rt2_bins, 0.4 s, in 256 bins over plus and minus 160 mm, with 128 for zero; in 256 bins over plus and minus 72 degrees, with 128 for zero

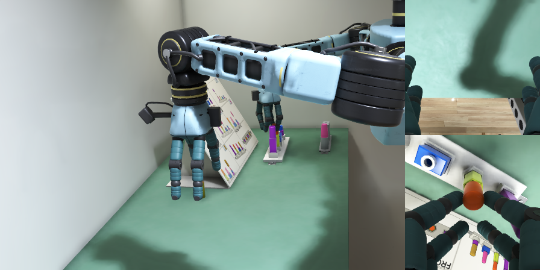R 422 -441 96, 0 0 -100, -49 87 0, 17, tips 19 -15 131, 19 18 131, -19 13 130, -19 -12 130. L 425 394 249, 0 0 -100, 0 -100 0, 112, tips 19 66 131, 19 -66 131, -19 -66 131, -19 66 131. Base. Camera 170 1223 582, 27 -92 -29, -96 -25 -8

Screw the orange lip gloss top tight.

0 129 119 128 128 129 68 255 128 133 125 128 119 124 128 120 124 128 136 124 128 128 128 128 128 128 0 128 128 128 128 128 128 128 128 128 128 128 128 128 128 128
